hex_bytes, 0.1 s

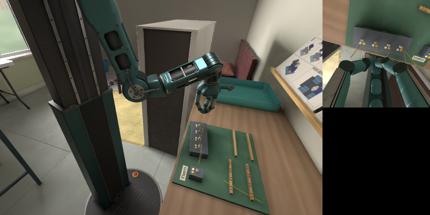R 203 390 567, -2 100 1, -52 -1 -85, 0, tips 0 -11 153, 3 2 152, -4 2 152. Base. Camera 572, 1 55 83, 100 -2 0

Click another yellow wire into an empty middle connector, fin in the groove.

7FC80380E800800800FF1800800800800800800800800800800800800
